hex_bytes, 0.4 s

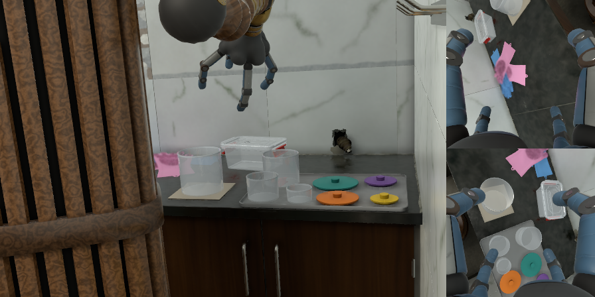R 22 135 1427, -24 78 58, 96 11 25, 153, tips 0 -90 179, 83 0 179, 0 83 179, -83 0 179. L -563 163 1561, 71 68 17, -9 32 -94, 195, tips 0 110 179, 110 0 179, 0 -110 179, -110 0 179. Base. Camera 456, -2 21 98, 100 8 0

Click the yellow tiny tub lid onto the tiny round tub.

70897178E7536AF6A35D580088B80075B8007FF80075B7FF8A58007FF800800800800800800000800800800800800800800800800800800800800800800
